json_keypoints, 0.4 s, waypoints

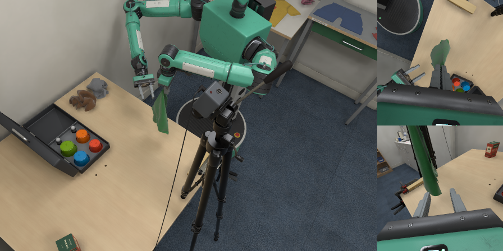R 592 -37 225, 35 89 -31, 93 -37 -1, 44. L 594 120 420, -1 -1 -100, 86 52 -1, 2. Base. Camera 1176 810 1418, -44 -39 -81, -76 64 11
{"right": {"points": [550.4, -143.2, 262.4, 562.3, -25.2, 225.6, 621.6, -48.6, 225.0]}, "left": {"points": [595.4, 120.4, 539.7, 603.9, 125.3, 419.6, 585.1, 114.0, 419.8]}, "base": [0.0, 0.0, 0.000]}

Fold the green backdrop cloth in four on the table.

{"right": {"points": [555.8, -124.8, 261.8, 570.0, -7.6, 225.1, 625.4, -29.7, 224.4]}, "left": {"points": [595.4, 120.4, 539.7, 603.3, 125.0, 419.6, 585.6, 114.3, 419.8]}, "base": [0.1, -0.1, 0.000]}
